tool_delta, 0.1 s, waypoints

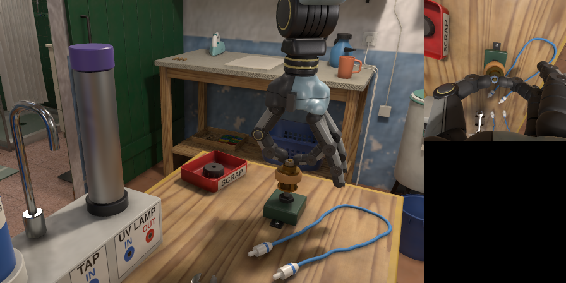R 160 310 658, 0 100 -1, 92 0 -40, 10, tips 0 -19 157, 30 95 176, 0 15 160, -30 96 176. Camera 429, 1 38 93, 100 -2 0

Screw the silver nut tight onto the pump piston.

R501500501500500465505t500497500i500500500m500503500r500499500
